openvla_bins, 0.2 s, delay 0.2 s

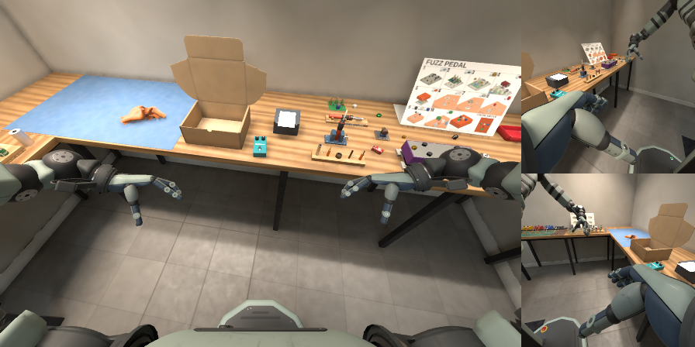R 244 80 471, -50 85 18, -74 -52 42, 81, tips 13 -10 103, 18 89 104, 3 90 105, -11 90 102. L -239 83 469, 51 84 17, -74 53 -41, 81, tips 13 10 103, 18 -89 104, 3 -89 105, -11 -90 102. Base. Head 0 52. Camera 645, 0 -62 -78

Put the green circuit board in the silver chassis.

128 128 128 128 128 128 255 128 128 128 128 128 128 128 128 128 128 128 128 128 128 128 128 128 128 255 128 128 128 128 128 128 128 128 128 128 128 128 144 105 131 128 128
